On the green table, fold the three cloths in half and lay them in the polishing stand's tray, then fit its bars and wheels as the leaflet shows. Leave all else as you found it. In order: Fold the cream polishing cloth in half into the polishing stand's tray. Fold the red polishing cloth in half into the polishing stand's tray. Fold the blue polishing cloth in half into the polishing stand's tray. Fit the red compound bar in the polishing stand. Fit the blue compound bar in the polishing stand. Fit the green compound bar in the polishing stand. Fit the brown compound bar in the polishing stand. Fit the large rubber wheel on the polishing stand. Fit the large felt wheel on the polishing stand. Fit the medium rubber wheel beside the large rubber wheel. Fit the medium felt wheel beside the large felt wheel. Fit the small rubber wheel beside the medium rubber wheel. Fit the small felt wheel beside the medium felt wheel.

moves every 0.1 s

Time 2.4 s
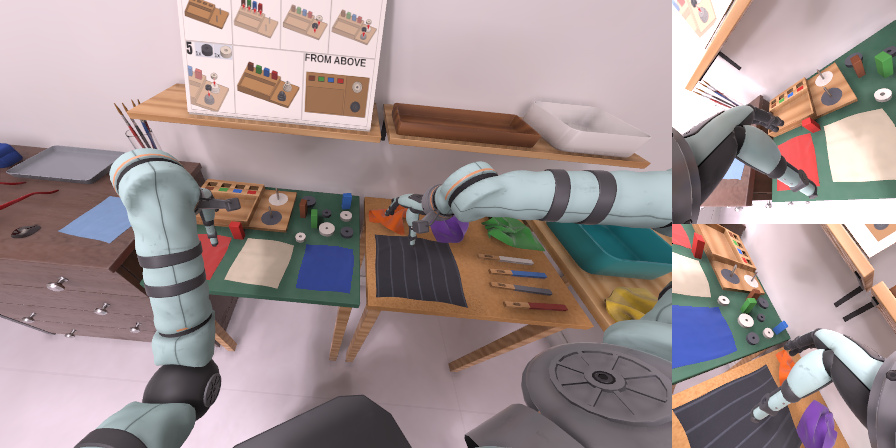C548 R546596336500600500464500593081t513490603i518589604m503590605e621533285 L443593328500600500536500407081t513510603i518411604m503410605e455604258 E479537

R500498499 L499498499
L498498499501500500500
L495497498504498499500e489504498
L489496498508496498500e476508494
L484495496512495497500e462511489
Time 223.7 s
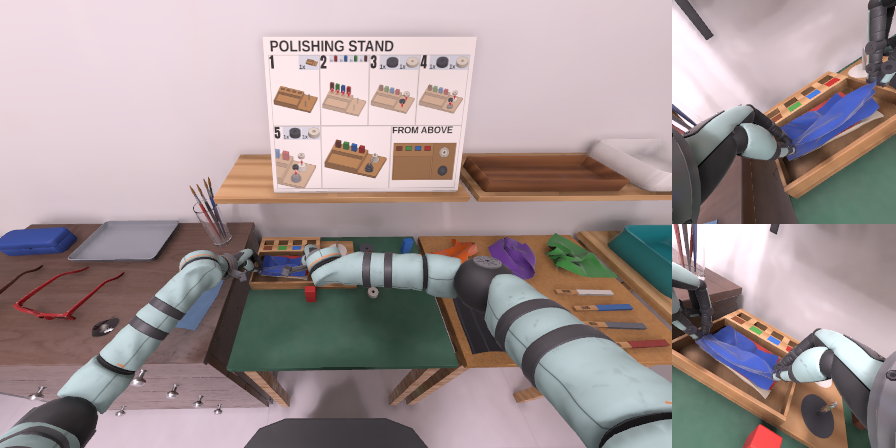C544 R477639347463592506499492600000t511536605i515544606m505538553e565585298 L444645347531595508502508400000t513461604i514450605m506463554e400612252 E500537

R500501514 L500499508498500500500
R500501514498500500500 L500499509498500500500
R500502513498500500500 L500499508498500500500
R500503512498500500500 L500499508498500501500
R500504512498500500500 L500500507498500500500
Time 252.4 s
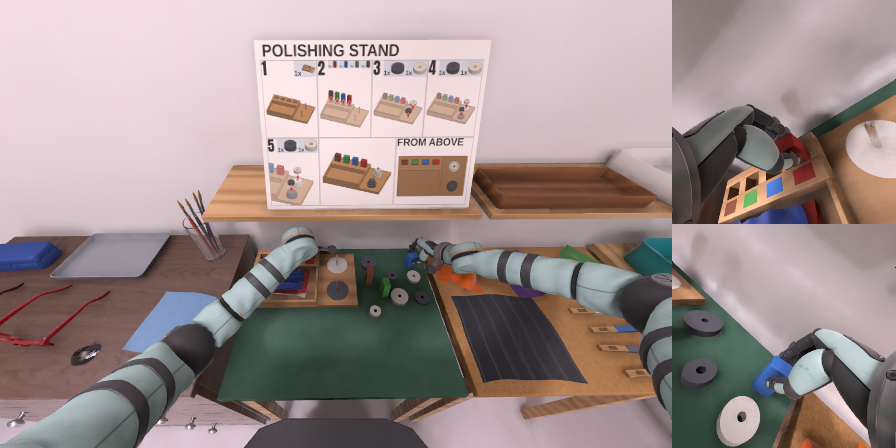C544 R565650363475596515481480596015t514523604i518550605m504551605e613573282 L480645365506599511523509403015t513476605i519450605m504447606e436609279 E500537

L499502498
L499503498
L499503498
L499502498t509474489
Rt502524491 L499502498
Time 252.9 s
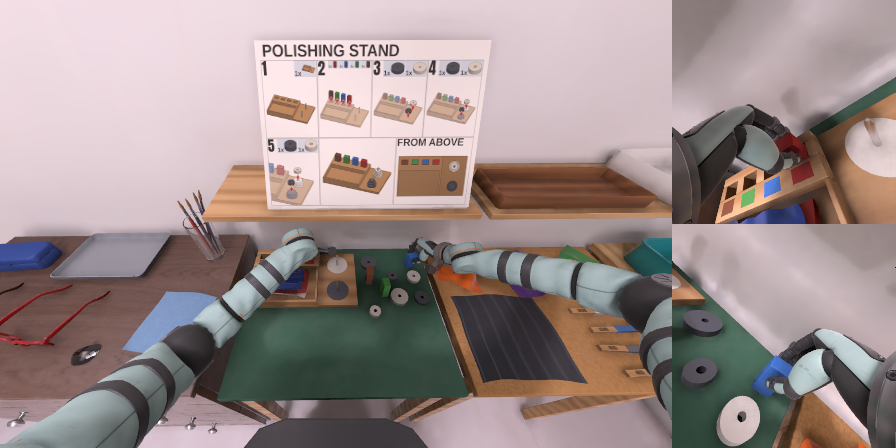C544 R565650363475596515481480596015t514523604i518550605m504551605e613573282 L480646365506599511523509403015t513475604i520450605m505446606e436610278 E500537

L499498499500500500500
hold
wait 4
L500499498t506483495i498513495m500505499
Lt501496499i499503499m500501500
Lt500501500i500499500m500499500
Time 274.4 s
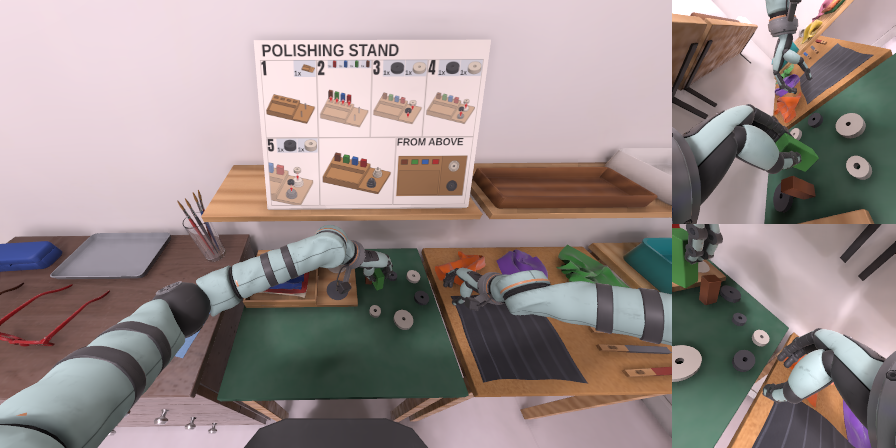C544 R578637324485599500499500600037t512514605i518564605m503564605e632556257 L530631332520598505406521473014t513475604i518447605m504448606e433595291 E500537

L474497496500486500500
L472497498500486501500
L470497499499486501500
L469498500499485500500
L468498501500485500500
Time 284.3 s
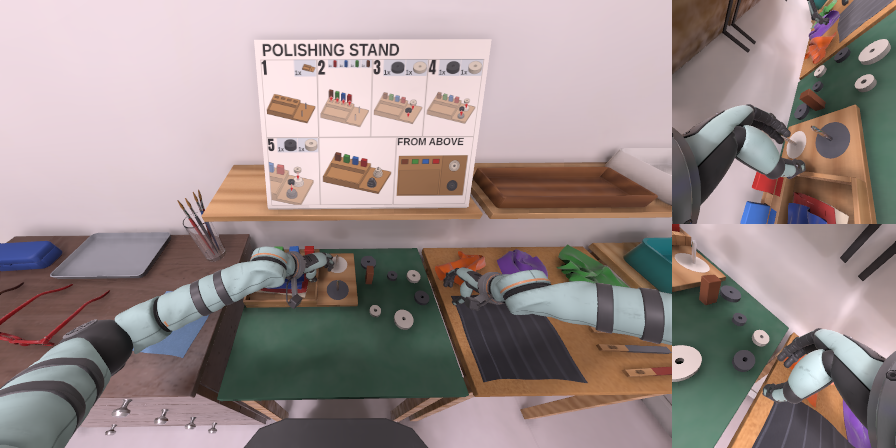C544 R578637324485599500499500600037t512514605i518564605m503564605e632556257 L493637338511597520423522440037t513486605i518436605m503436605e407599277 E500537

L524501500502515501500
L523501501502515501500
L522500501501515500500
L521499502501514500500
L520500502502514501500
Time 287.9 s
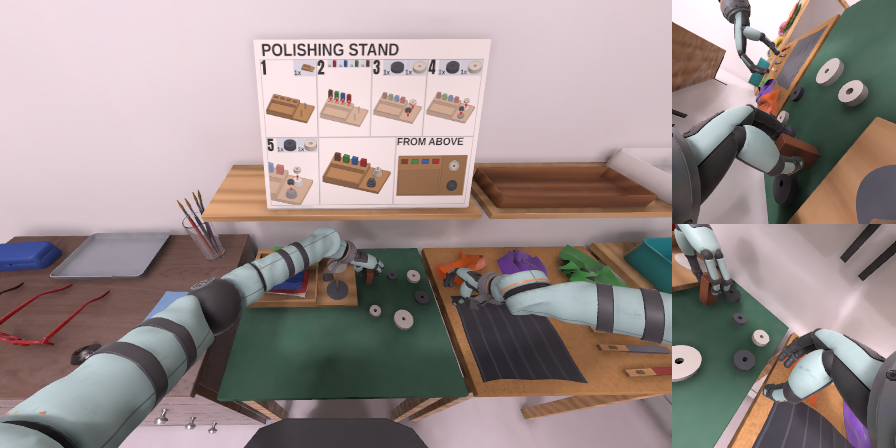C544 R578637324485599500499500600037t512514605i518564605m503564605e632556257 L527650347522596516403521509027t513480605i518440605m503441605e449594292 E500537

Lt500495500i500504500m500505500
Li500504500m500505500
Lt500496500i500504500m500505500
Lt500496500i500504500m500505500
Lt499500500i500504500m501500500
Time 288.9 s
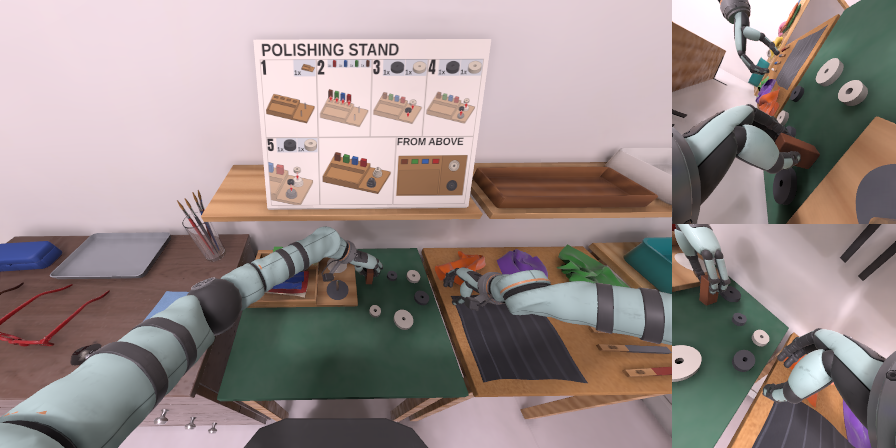C544 R578637324485599500499500600037t512514605i518564605m503564605e632556257 L527650347522596515403520509015t513474604i517446605m503447605e449593292 E500537

hold
hold
L499490497
L499482496e489492506
L498479495500499500500e485490507
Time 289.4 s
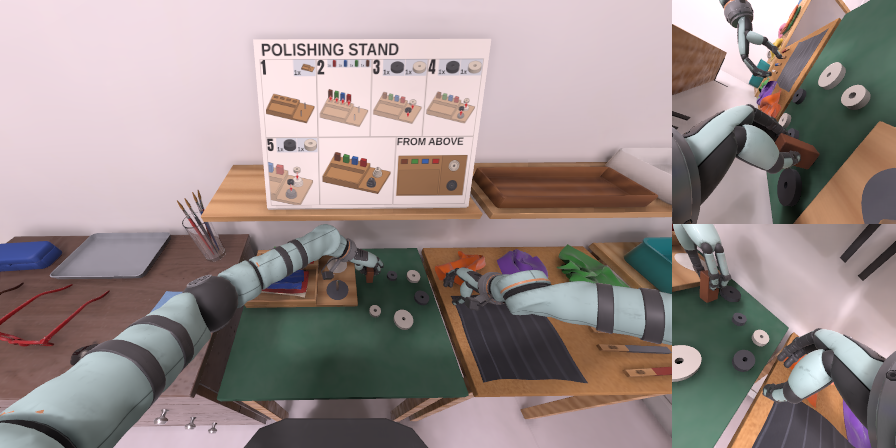C544 R578637324485599500499500600037t512514605i518564605m503564605e632556257 L527647346522596515403520509015t513474604i517446605m503447605e446592293 E500537

Re499498503 L497479492500498500500e483492505
L496479486500497500500e479493503
L494479481500497500500
L492482479500496500500
L490485481500495500500
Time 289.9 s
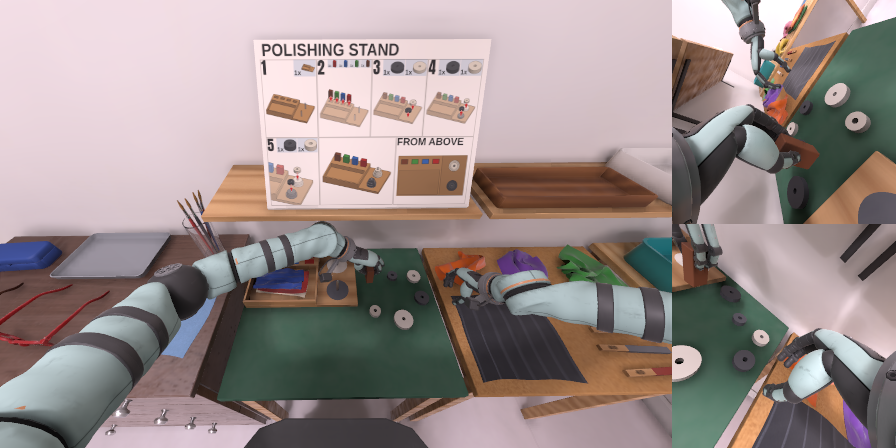C544 R578637324485599500499500600037t512514605i518564605m503564605e632555257 L525637339520596517402520504015t513474604i517446605m503447605e433587295 E500537

L488489486499493500500
L486492491499490500500
L485494493500488500500
L484494494500487499500
L483494495499487499500
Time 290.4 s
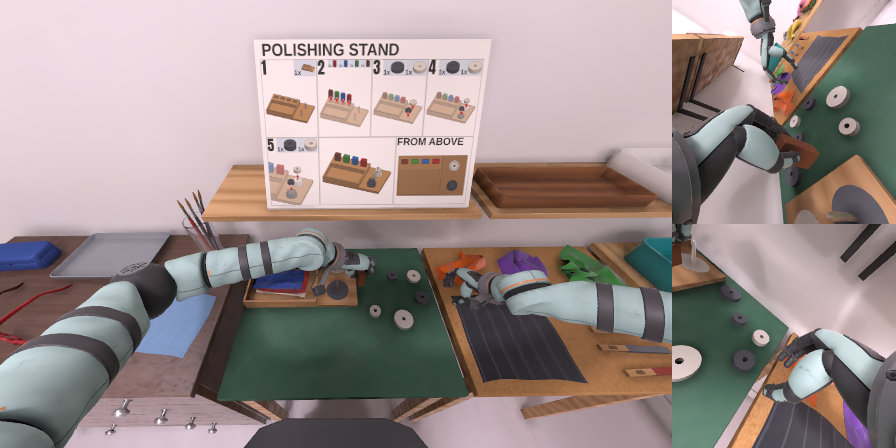C544 R578637324485599500499500600037t512514605i518564605m503564605e632555257 L518633334517596521403520484015t513474604i517446605m503447605e421585293 E500537

L482494495499487500500
L482495495500486500500
L481496497500486500500
L480497497500486500500
L479497497500485500500
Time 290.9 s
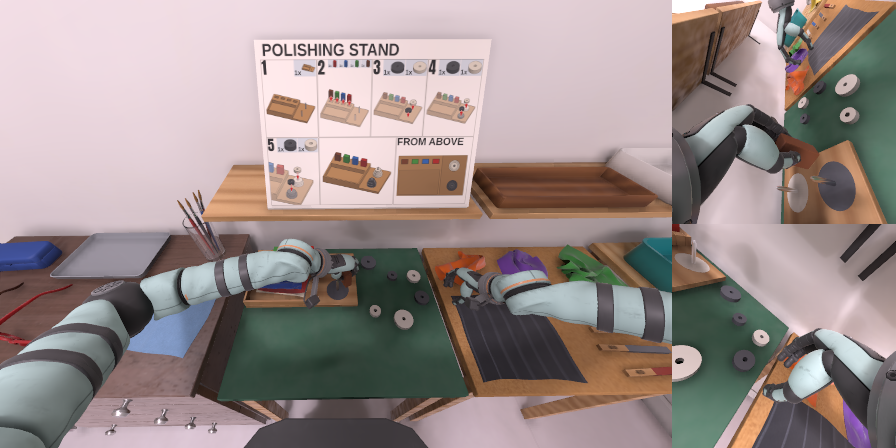C544 R578637324485599500499500600037t512514605i518564605m503564605e632555257 L507631333511597524411520459015t513474604i517446605m503447605e413590287 E500537

L478498497500485500500
L476499498500485500500
L475499498500485500500
L473499499500485501500
L472500501500485501500
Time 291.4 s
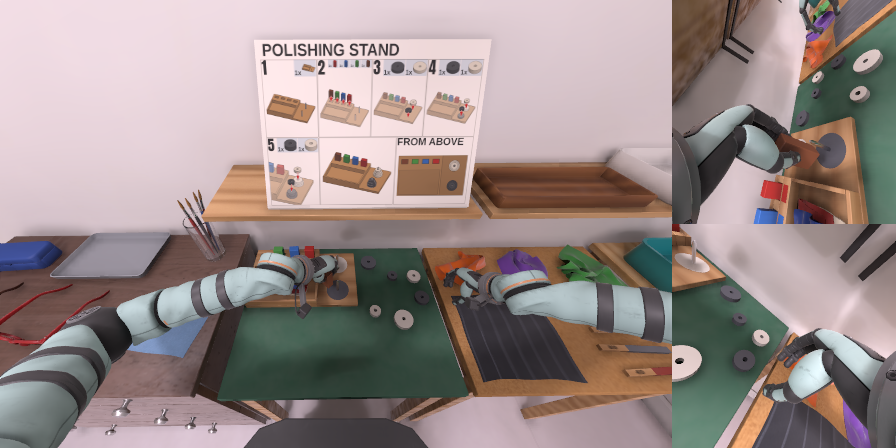C544 R578637324485599500499500600037t512514605i518564605m503564605e632555257 L494631332503597526426520435015t513474604i517446605m503447605e406596279 E500537

L471500502500485500500
L469500503500485500500t501477491i501515494
L469500505500485500500e488500490
L470501506500485501500
L470501507500486501500i499513495
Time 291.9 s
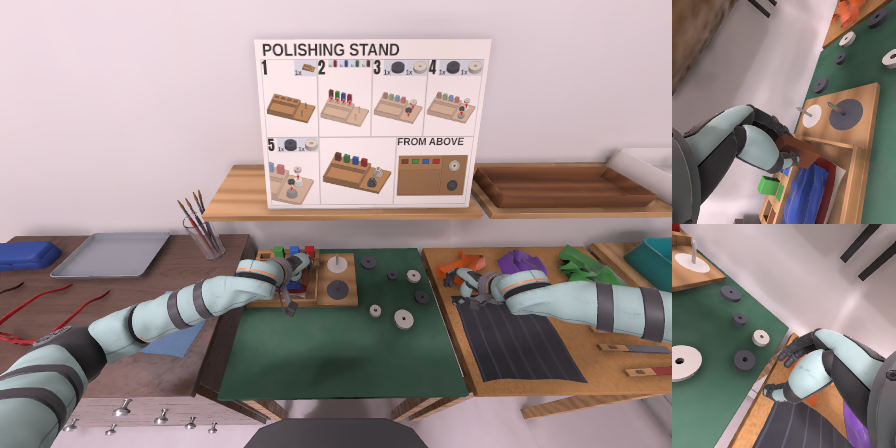C544 R578637324485599500499500600037t512514605i518564605m503564605e632555258 L477632335496597525448519417015t512474604i519447605m503447605e400598272 E500537

L471500508500486500500
L472500509500486500500
L474501509500487501500
L475501510500488501500
L474501512500489500500
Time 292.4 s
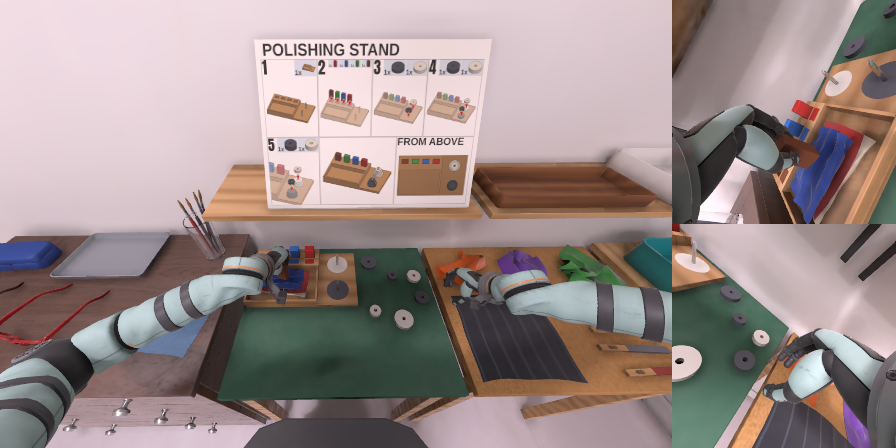C544 R578637324485599500499500600037t512514605i518564605m503564605e632555258 L462633340489597523470519406015t512474604i519447605m503447605e397599268 E500537

L474501513500491500500
L475501515500492500500
L476502516500492500500
L478501517501492501500
L481501517501493501500e501495506
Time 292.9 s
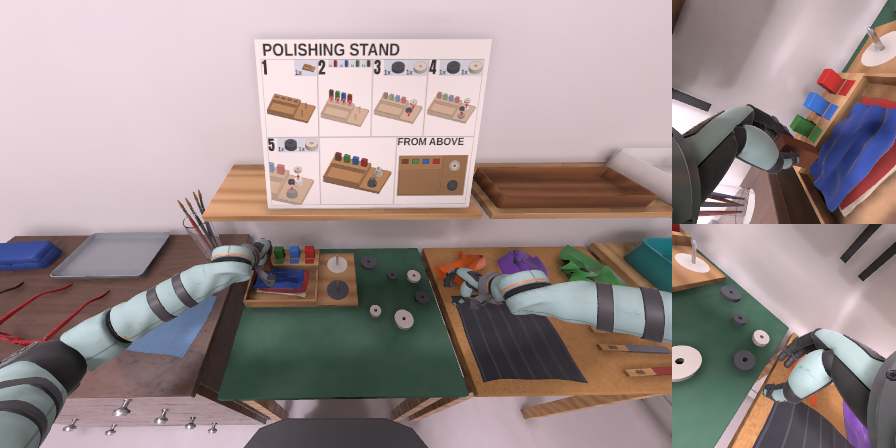C544 R578637324485599500499500600037t512514605i518564605m503564605e632555258 L449635349486597521486519403015t512474604i519447605m503447605e395597268 E500537

L485502518500494500500
L488503518500495500500t503477491
L492503518
L496503518
L499503518
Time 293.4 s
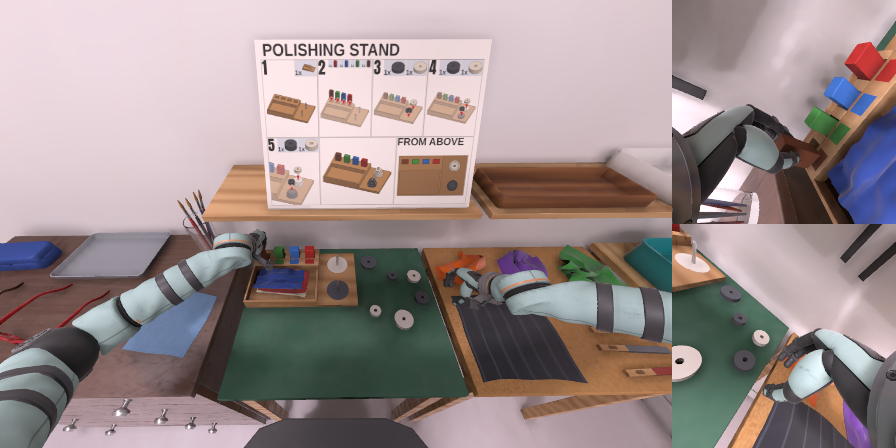C544 R578637324485599500499500600037t512514605i518564605m503564605e632555257 L443637359484597519493518402015t513474604i519447605m503447605e398596272 E500537

L500503516
L501500510
hold
hold
hold
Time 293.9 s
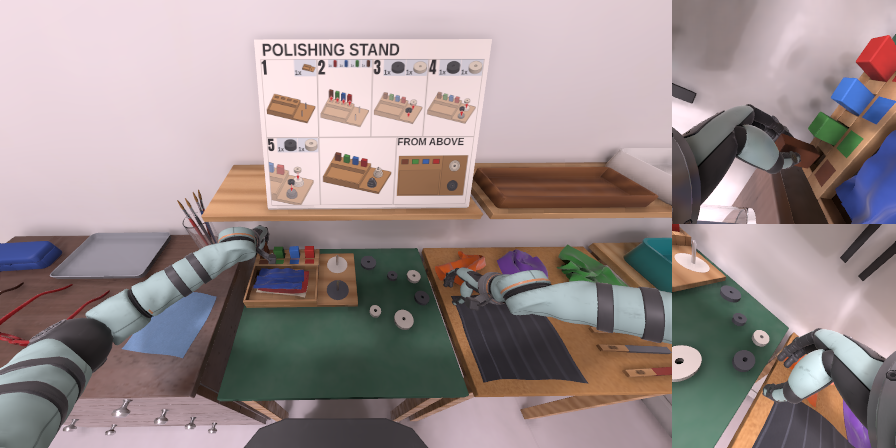C544 R578637324485599500499500600037t512514605i518564605m503564605e632555257 L443638364484597519492518402015t513474604i519447605m503447605e401595275 E500537

Lt504476491
hold
hold
L500500498500498500500
L500501498500495500500
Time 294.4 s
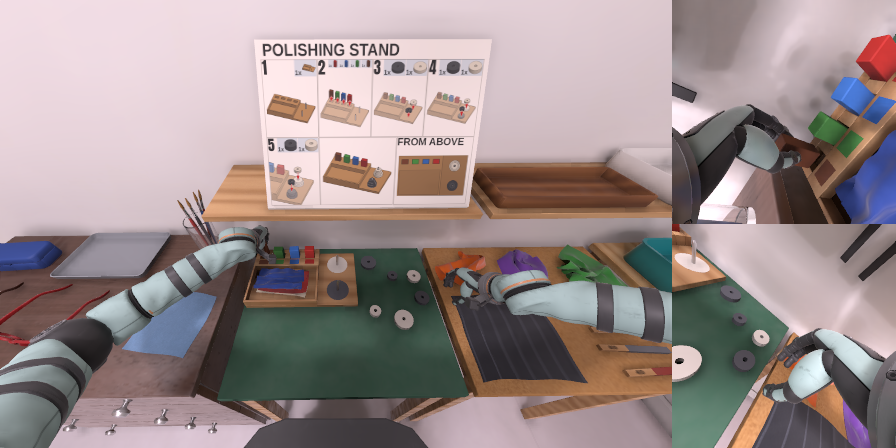C544 R578637324485599500499500600037t512514605i518564605m503564605e632555257 L443638364484597519493519402015t514474604i519447605m503447605e401596275 E500537

L501501498500495500500
L501502499500497500500
L500502499
L499501499
L499501499
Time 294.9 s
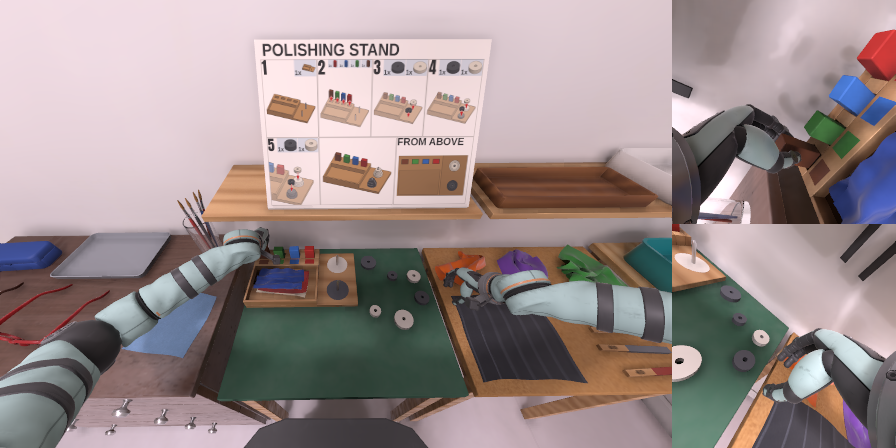C544 R578637324485599500499500600037t512514605i518564605m503564605e632555257 L443640364483597518499518402015t514474604i519447605m503447605e403597275 E500537

L500501499
L500501499
L500501499
L500501499
L499502499499500500500
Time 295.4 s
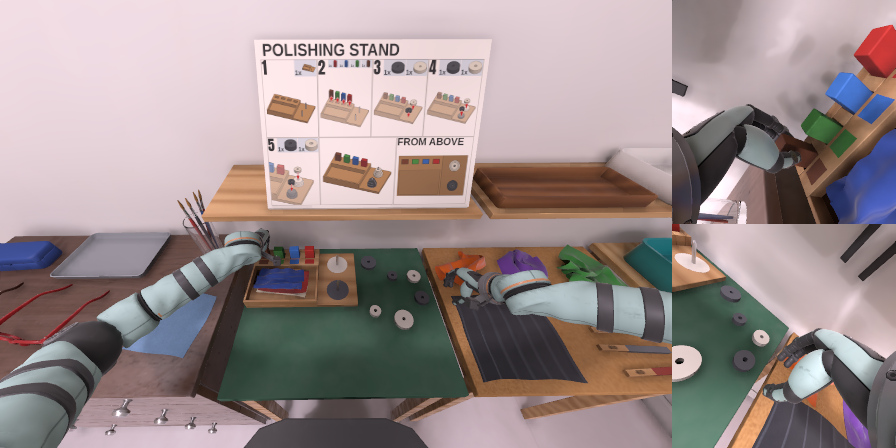C544 R578637324485599500499500600037t512514605i518564605m503564605e632555257 L443642364483597518499518402015t514474604i519447605m503447605e403598275 E500537

L499502499
L500502499
L500502499
L499502499
L499503499499500499500
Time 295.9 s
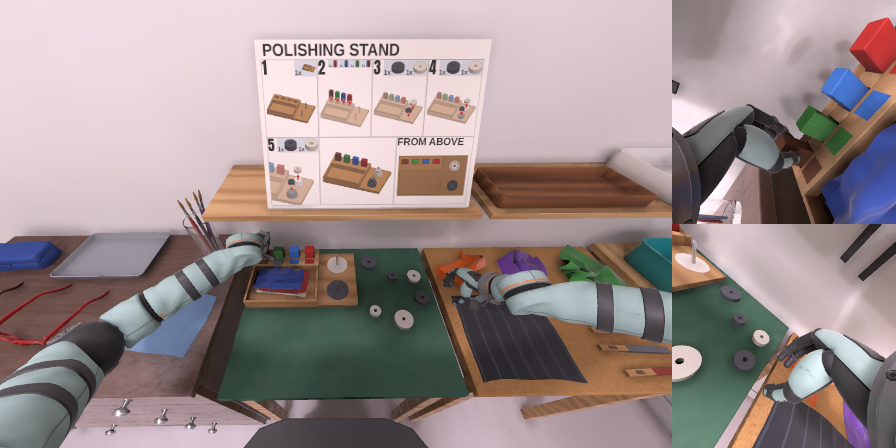C544 R578637324485599500499500600037t512514605i518564605m503564605e632555257 L443644364483597517499517402015t514474604i519447605m503447605e404599275 E500537

L499503500
L500502499
L500502499
L500501499
L500501499
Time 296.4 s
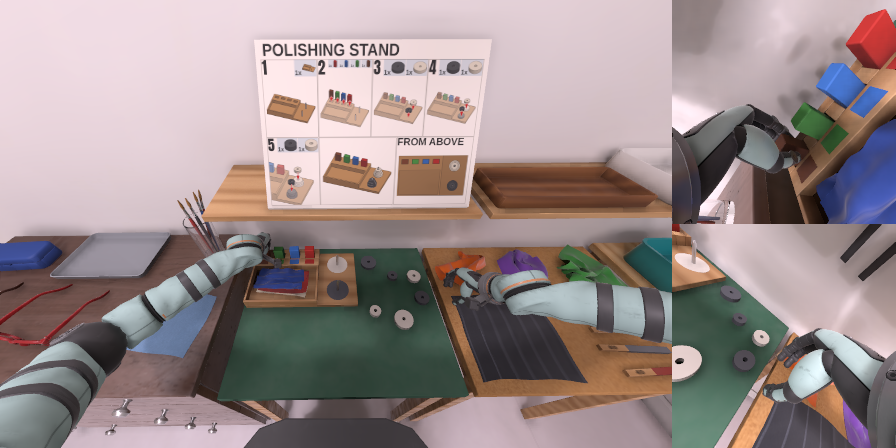C544 R578637324485599500499500600037t512514605i518564605m503564605e632555257 L443646364484597516499516401015t514474604i519447605m503447605e404599275 E500537

hold
hold
R495500503t500497500i500503500m500503500 Lt502482494i499510497m500506498
R491500506500500499500t500492500i500509500m500509500 Lt501494498i500504499m500502499
R490500508t500487500i500514500m500514500 Lt500501500i500499500m500499500
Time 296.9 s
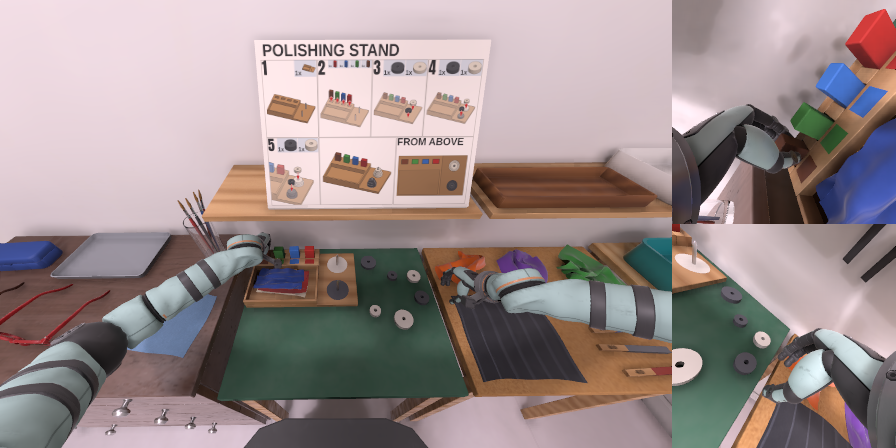C544 R576638326486599500499500600042t512512605i518567605m503567605e631557260 L443646364484597517499517401015t513474605i518447605m503447605e404599275 E500537

R489501509t500486500i500514500m500514500 Lt500501500i500499500m500499500
R488501509 Lt500502500i500498500m500498500
R486501510 L499498499t500502500i500498500m500498500
R486501511501500499500 L499492498t500507500i500494500m500494500
R486501511 L500485498t500509500i500491500m500492500
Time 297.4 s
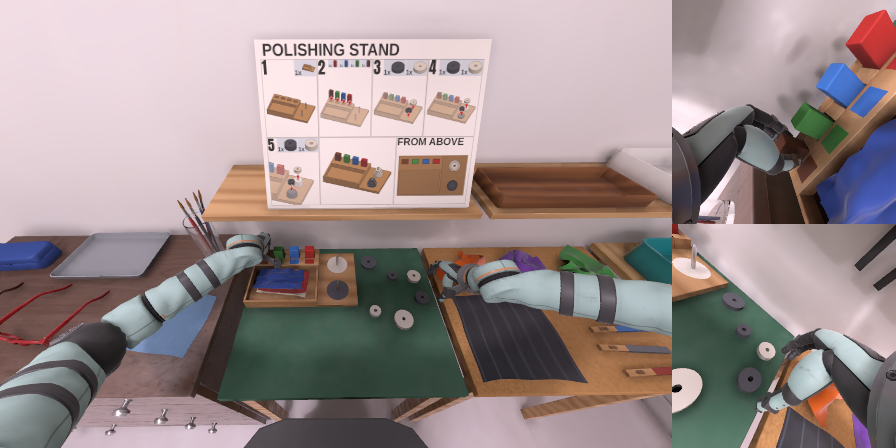C544 R570639331487599500499500600070t512498605i518580605m503580605e627562266 L443645364484597516499516401023t513478605i519443605m503443605e404599275 E500537

R485501511500500499500 L500483498
R484502511 L499484497t500504500i499496500e496492503
R484502512 L499486493i499500500
R484502512500500499500 L499487488
R483502512 L500489482
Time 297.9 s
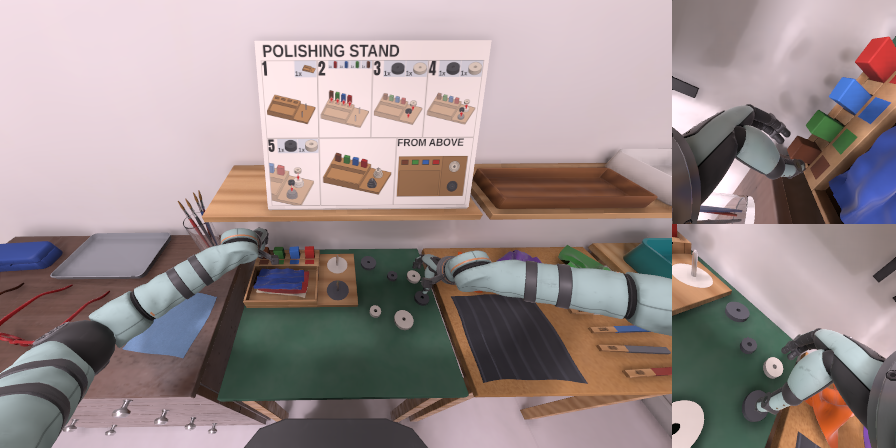C544 R561641338488599499498501600070t512498605i518581605m503581605e621567274 L443638361484597517499517401036t513485605i518436605m503437605e401597274 E500537

R483502512 L501491479
R483502512 L503492479500503499500
R482502512501500499500 L505494480500507498500
R481501513e483506517 L506495481501509497500
R481501513e482505516 L506496481501509497500
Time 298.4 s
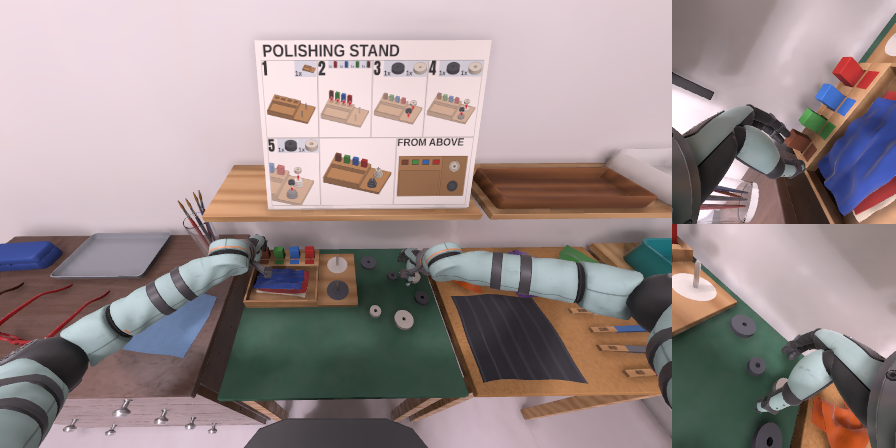C544 R553643345489599500498500600070t512498605i518581605m503581605e613571282 L445635351487597518492517402036t513485605i518437605m503436605e394597268 E500537

R482502513e482506514 L505496481500508497500
R483502512 L506495481500508497500
R484503511500500499500 L507497481501509497500
R484502512 L507497482501509497500
R484503512 L506497482500509497500
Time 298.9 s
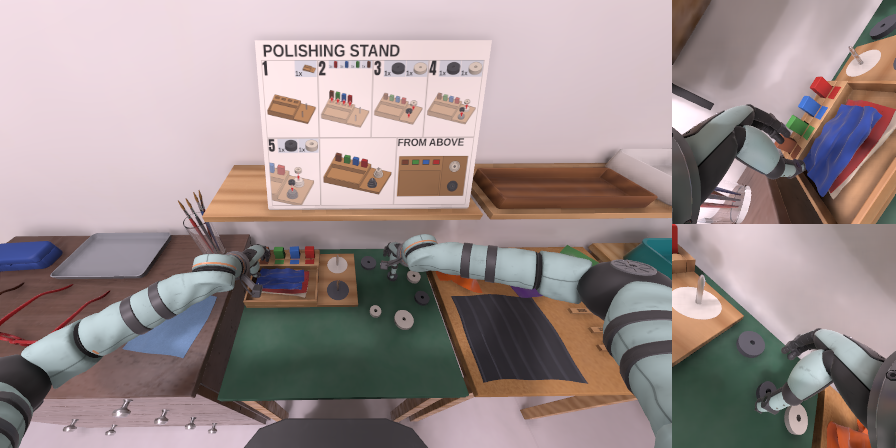C544 R543645352490600499498501600070t512498605i518581605m503581605e603574289 L449634342496598521477520405036t513485605i518437605m503436605e388594261 E500537

R485503511 L506497484500508497500
R487503510 L506497485501508496500
R488504510501500499500 L507497485501508496500
R489505509 L506498486500508497500
R490506509 L506498487500507498500
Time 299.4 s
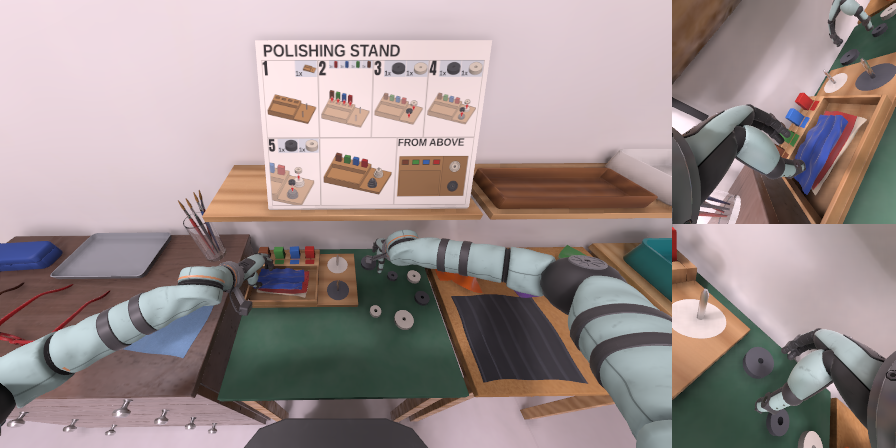C544 R535649359491600500498500600070t512498605i518581605m503581605e594578293 L453633333506597522462523410036t513485605i518437605m503436605e384592256 E500537

R491507508 L506498488501506498500
R492508507 L505498490501506498500
R493507507 L504498491500506498500
R494506506 L504498492500505498500
R496503503 L503498495
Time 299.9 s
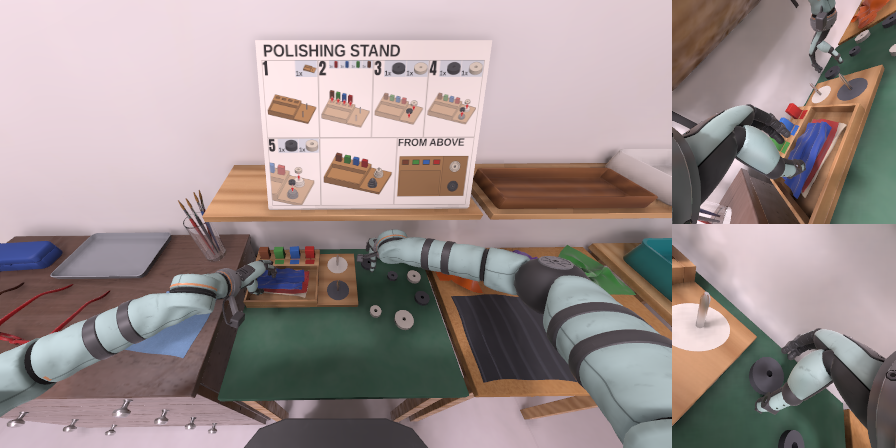C544 R530653364491600500498500600070t512498605i518581605m503581605e587581295 L456632328511597522454525415036t513485605i518437605m503436605e381590253 E500537

L502498497500501499500
hold
hold
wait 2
R501499499
R502499499 L501499500
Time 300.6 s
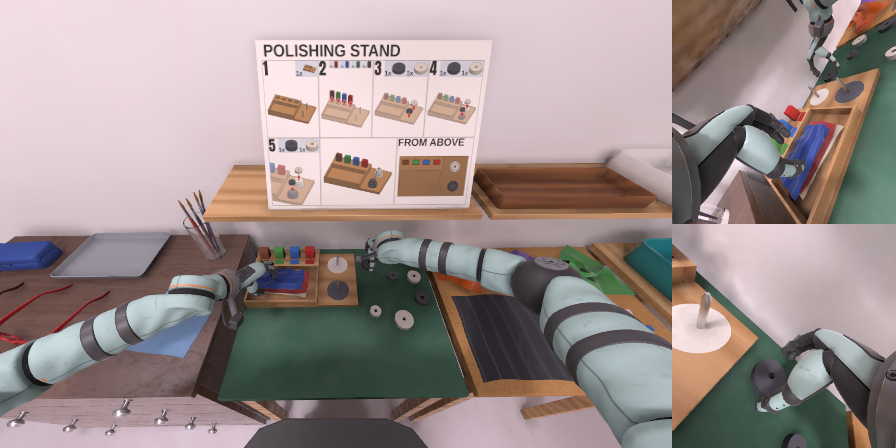C544 R530654364491600500498500600070t512498605i518581605m503581605e586581295 L456632327513597522453526415036t513485605i518437605m503436605e381589253 E500537

hold
L501499499
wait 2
R501500499
R501503499
R500505499
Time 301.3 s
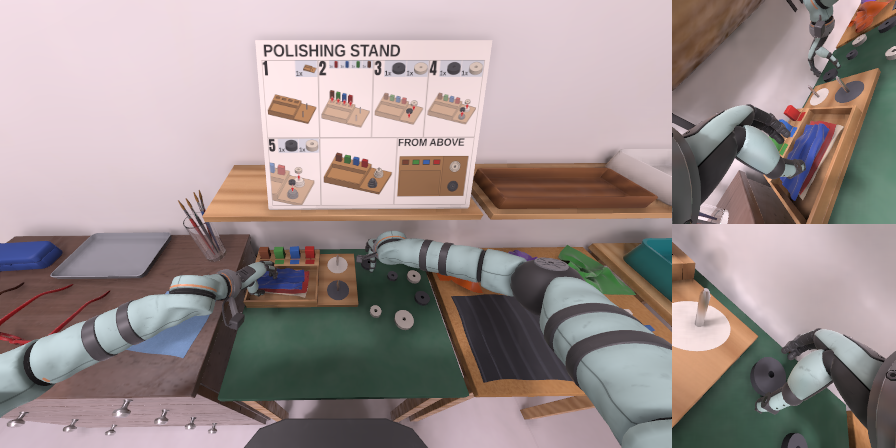C544 R530655364492600500498500600070t512498605i518581605m503581605e586582295 L457633327513597522453526415036t513485605i518437605m503436605e381590253 E500537

R500505499
R500505499
R500505499
R501504499
R501503499
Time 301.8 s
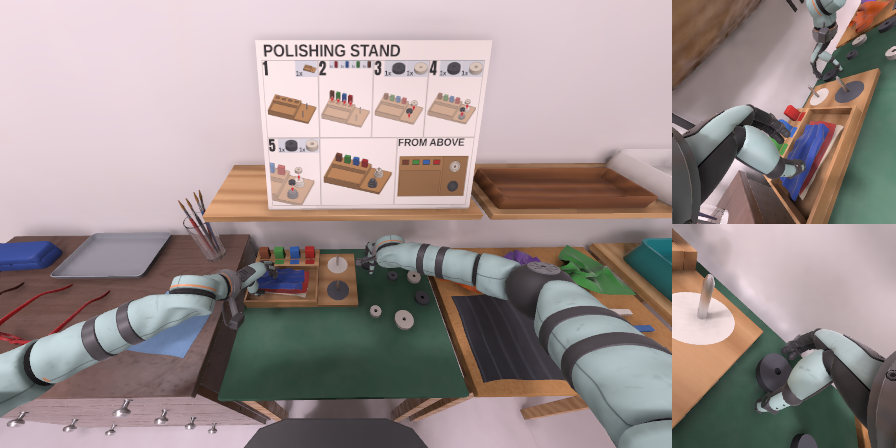C544 R530658364491600500498500600070t512498605i518581605m503581605e585584295 L457632327513597522453526415036t513485605i518437605m503436605e381590253 E500537

hold
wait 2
Rt500505500i500494500m500495500
hold
hold
Rt500504500i500495500m500495500 L501498499
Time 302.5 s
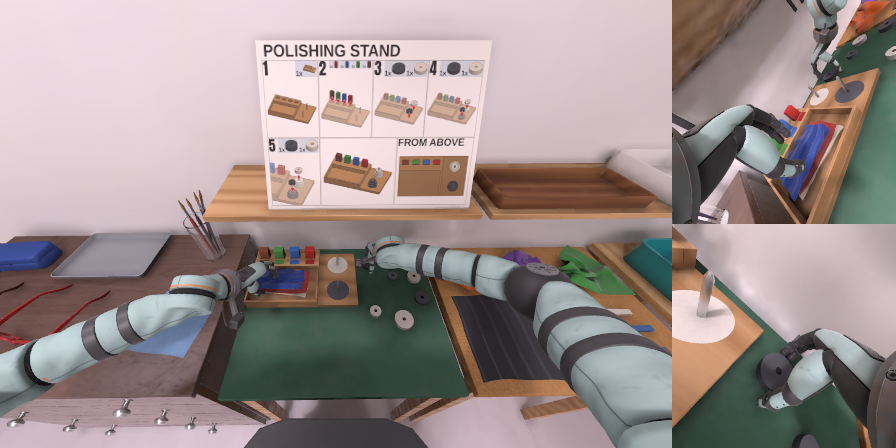C544 R530659364492600500498500600062t512502605i518575605m503579605e585584295 L457633327513597522453526415036t513485605i518437605m503436605e381590253 E500537

Rt500504500i500494500m500495500
Rt500504500m500495500
Rt500504500i500495500m500495500
Rt500504500i500495500m500495500
Rt500504500i500495500m500495500
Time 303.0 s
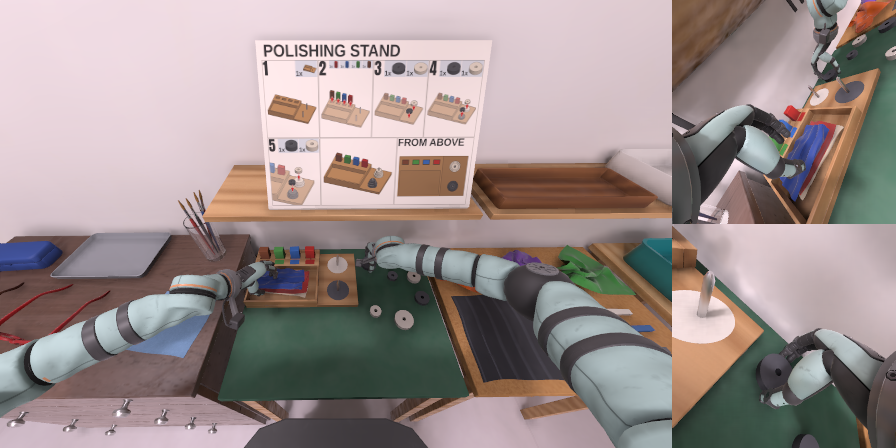C544 R530659364492600500498500600051t512507605i518568605m503574605e585584295 L457632327513597522453526415036t513485605i518437605m503436605e381590253 E500537

Rt500499500i500501500m500495500
Ri500501500m500495500
Rm500495500
Rm500495500
hold
Rm500495500
hold
Rm500495500
Rm500495500
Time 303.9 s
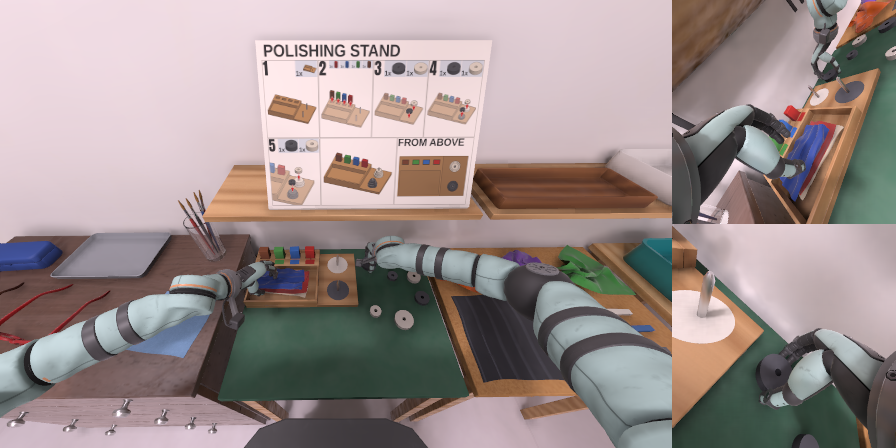C544 R530659364492600500498500600050t512506605i518569605m503567605e585584295 L457632327513597522453526415036t513485605i518437605m503436605e381590253 E500537

hold
Rt501504500i500497500m500499500
Rt501511500i499493500m500498500
Rt501517499i499489499m500496499
Rt501517498m500495499
Rt500517498i500489499m500492499
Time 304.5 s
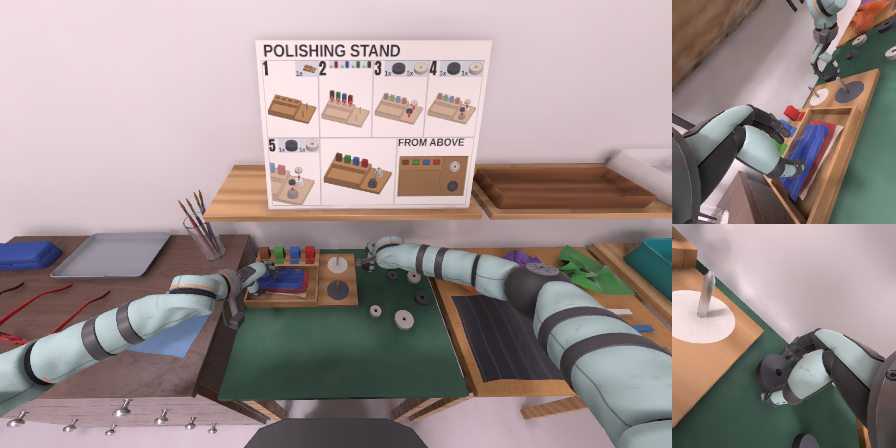C544 R530659364492600500498500600045t513509605i518567605m503567605e585584295 L457632327513597522453526415036t513485605i518437605m503436605e381590253 E500537

Ri500488498
hold
hold
R501494498
R501487498
